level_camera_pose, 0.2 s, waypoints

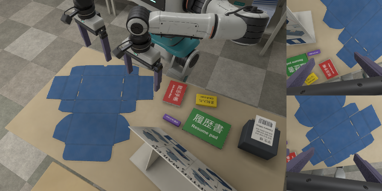R -227 560 610, -2 100 -3, -73 0 69, 128. L -37 587 469, -1 100 1, -76 -1 65, 128. Base. Camera 823, -5 83 55, 100 6 0
R443640402498600497427500569128 L491647367499600501424499565128 B500500500

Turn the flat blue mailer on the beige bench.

R433649398495599491425503566090 L487654377497600501417497556090
